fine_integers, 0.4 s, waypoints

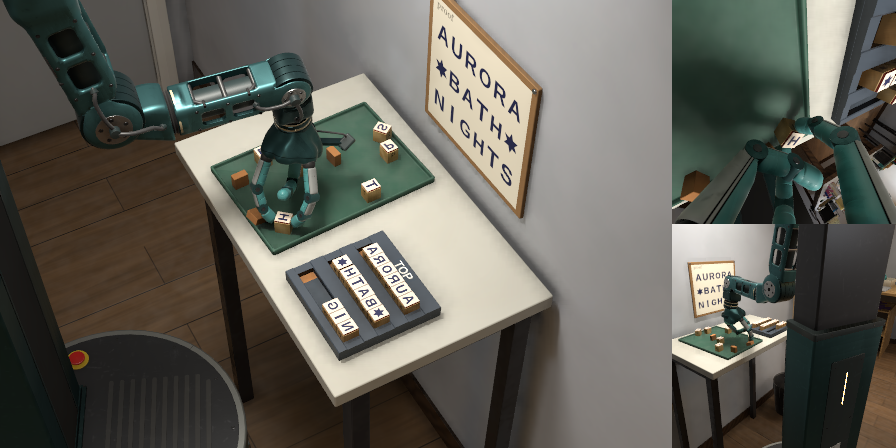R 378 30 29, -16 -46 -87, -28 -83 49, 35, tips 0 30 107, 21 12 154, -21 12 154. Base. Camera 391 -1190 1357, 4 67 -74, 100 -8 -2
37802,2965,2922,26040,-4266,-1178,3500,0,2962,10663,2078,1200,15380,-2060,1190,15382,0,0,0

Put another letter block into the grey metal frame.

37798,2965,2906,26041,-4268,-1176,1719,0,2952,10669,550,326,15135,-527,312,15121,-5,-2,4
